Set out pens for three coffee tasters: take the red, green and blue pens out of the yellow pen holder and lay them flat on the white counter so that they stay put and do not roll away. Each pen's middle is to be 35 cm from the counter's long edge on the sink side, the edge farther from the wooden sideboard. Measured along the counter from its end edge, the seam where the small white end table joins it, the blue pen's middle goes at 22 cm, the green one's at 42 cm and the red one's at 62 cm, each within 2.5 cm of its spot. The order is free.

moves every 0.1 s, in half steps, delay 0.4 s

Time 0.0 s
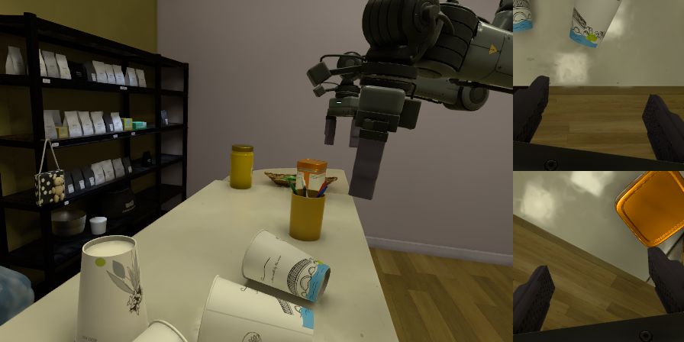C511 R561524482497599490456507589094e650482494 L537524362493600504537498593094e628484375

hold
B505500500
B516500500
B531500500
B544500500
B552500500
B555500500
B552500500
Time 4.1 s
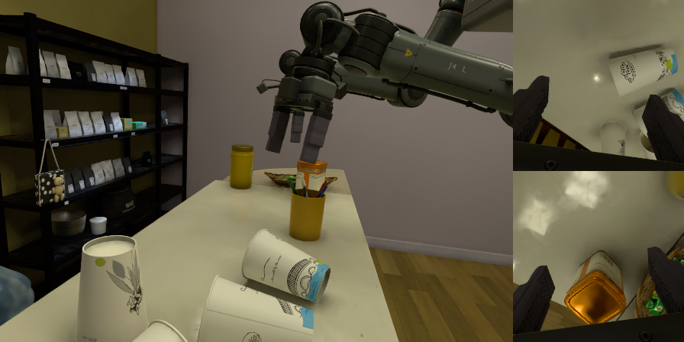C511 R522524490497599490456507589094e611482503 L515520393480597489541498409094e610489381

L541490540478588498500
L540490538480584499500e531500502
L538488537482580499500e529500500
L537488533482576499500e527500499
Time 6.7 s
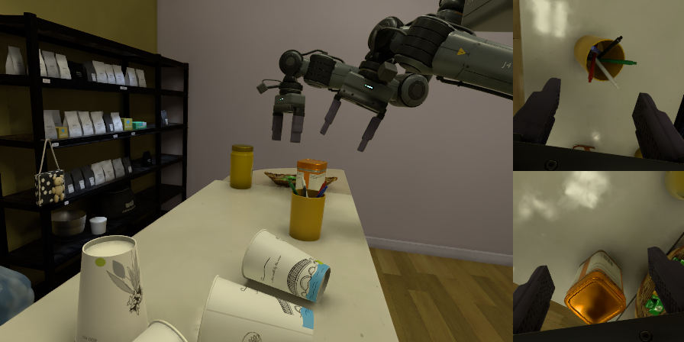C511 R522524490497599490456507589094e611482503 L543517420465593498410466526066e631489372

hold
hold
L494516507
L489534511
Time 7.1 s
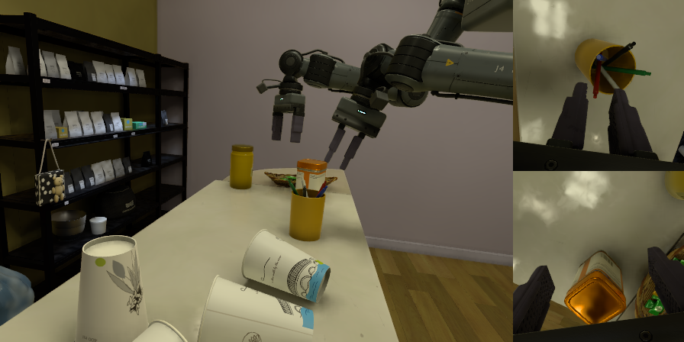C511 R522524490497599490456507589094e611482503 L541528420464593498410466526025e624486361

L481544509499502502500
L481550507
L483544502
L488532499500500500500
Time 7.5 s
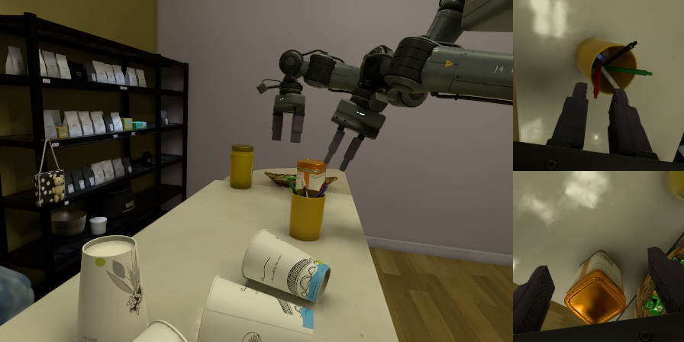C511 R522524490497599490456507589094e611482503 L541530421465593499410466526025e622486360

L494516498
hold
hold
L499500502500500500476
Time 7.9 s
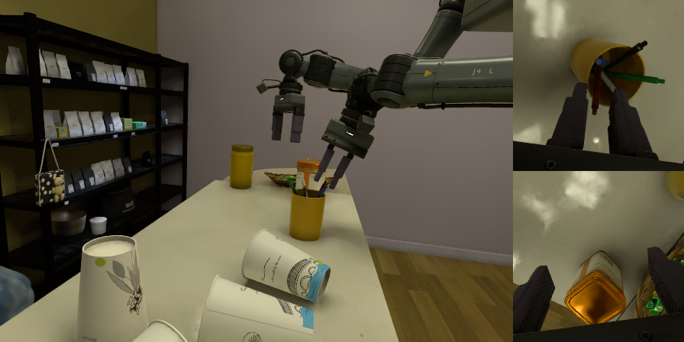C511 R522524490497599490456507589094e611482503 L537540422464593498410465527025e611482353

hold
L500500500
hold
hold
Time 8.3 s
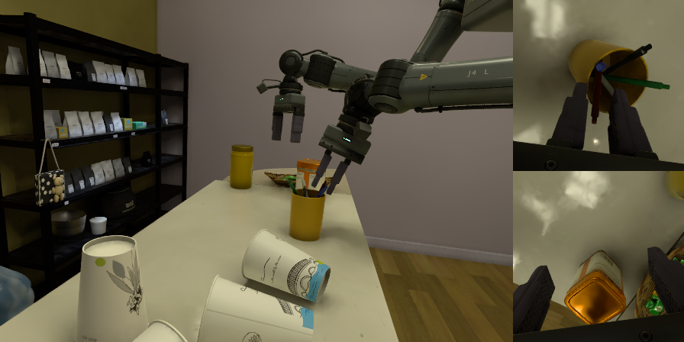C511 R522524490497599490456507589094e611482503 L536542422464593498410465527025e609482352

hold
hold
hold
L507486506
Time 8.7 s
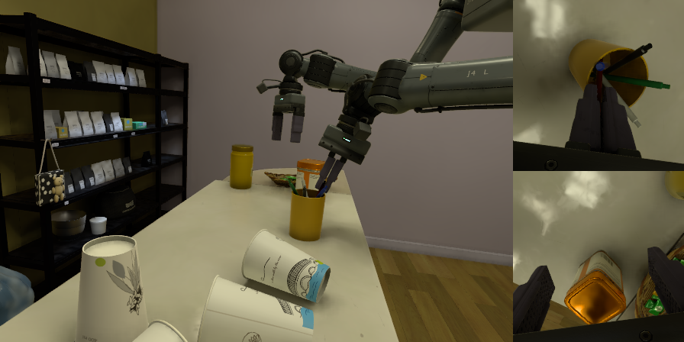C511 R522524490497599490456507589094e611482503 L536542422464593498410465527006e609482353

L515468512
L526454519
L531442523
L534430528
L535422530
L521416520
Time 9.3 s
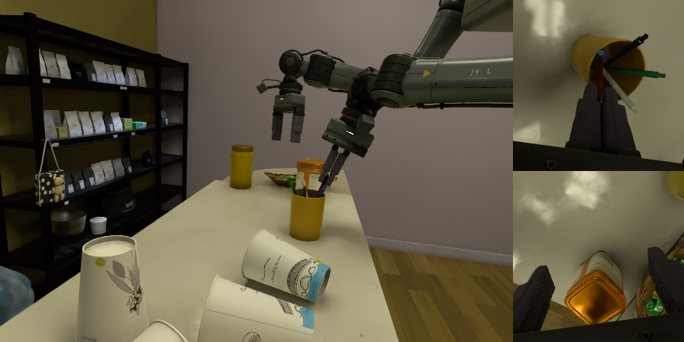C511 R522524490497599490456507589094e611482503 L538537424464593498410465527006e611483354

L495420505498502501500
L450456476493506504500
L412494449486508507500
L395514436481512507500
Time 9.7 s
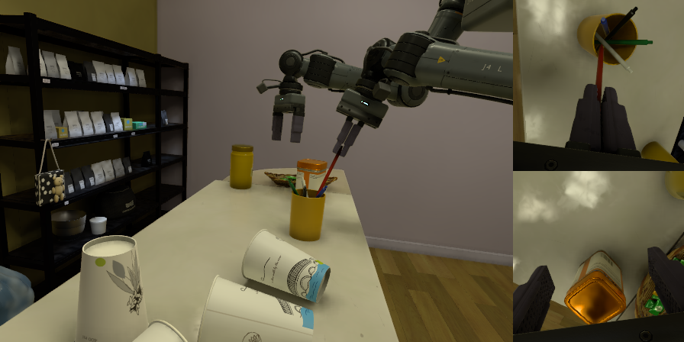C511 R522524490497599490456507589094e611482503 L546521430464593499410465527006e621487364

L395524436475516510500
L397526437470518511500
L397526435466518510500
L401530438463518507500
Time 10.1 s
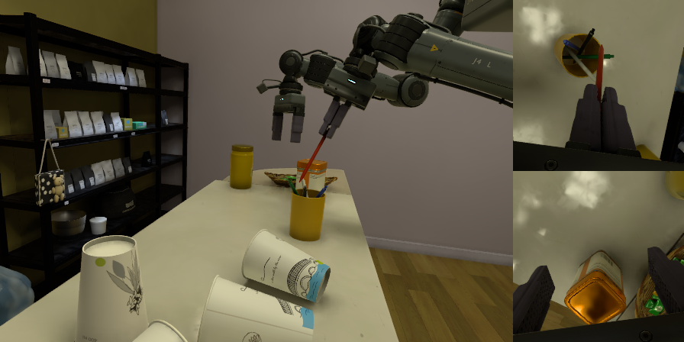C511 R522524490497599490456507589094e611482503 L533513423461592493413465534006e620489373

L403532437462518504500
L403532437462516502500
L403532437463514500500
L405534437466512497500
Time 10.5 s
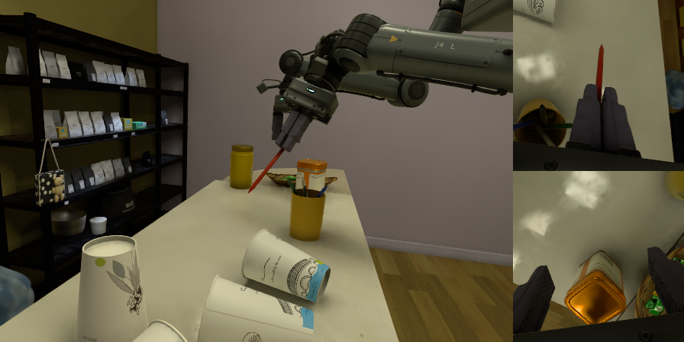C511 R522524490497599490456507589094e611482503 L510520409452585477421470553006e599482360

L408536440472510497500
L418536449480506497500
L430534460488504497500
L451528474494504498500
